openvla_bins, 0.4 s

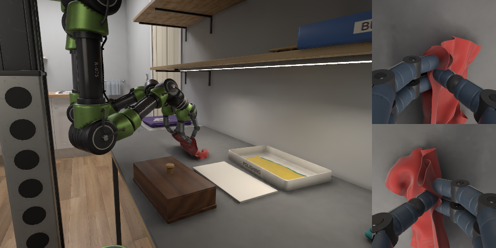R 19 63 984, 15 95 27, -89 25 -38, 0, tips 0 -4 144, 12 7 145, -12 6 147. L -58 36 1138, 14 95 26, 89 -24 38, 0, tips 0 7 144, 12 -4 146, -12 -4 146. Base. Camera 1147, 1 -98 -20

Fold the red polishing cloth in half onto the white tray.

142 104 131 139 134 106 0 128 128 128 128 128 128 128 128 128 142 104 131 137 133 107 0 128 128 128 128 128 128 128 128 128 128 128 128
